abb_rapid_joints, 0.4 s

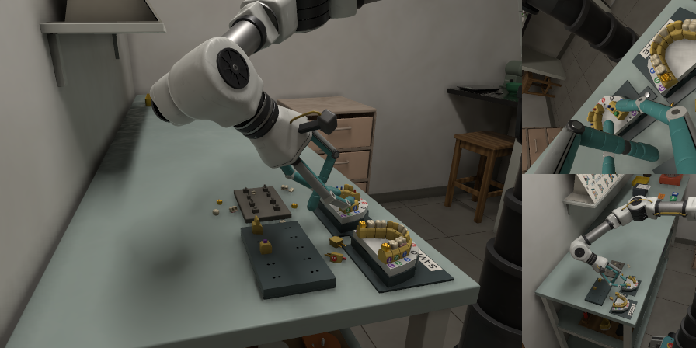R joints 82 7 -110 59 -62 109 -146, 385 -6 69, -71 -26 -66, 63 20 -75, 46, tips 0 53 154, 15 8 200, -15 8 200. Torso joints 401. Base. Camera 606 518 311, -15 -92 -36, -99 16 -1
MoveAbsJ [82.0,6.7,-109.8,58.9,-61.5,109.5,-145.9], vmax, fine, tool0;
g_MoveTo 46.0;
Set_thumb [0.0,53.3,154.0];
Set_index [15.2,8.4,199.9];
Set_middle [-15.4,8.3,199.9];
Set_torso [401.4];
Set_base [0.0,0.0,0.0];

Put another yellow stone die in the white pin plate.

MoveAbsJ [88.7,3.7,-111.9,60.7,-64.1,103.6,-115.0], vmax, fine, tool0;
g_MoveTo 45.8;
Set_thumb [0.0,53.8,153.6];
Set_index [15.3,8.5,199.8];
Set_middle [-15.5,8.5,199.8];
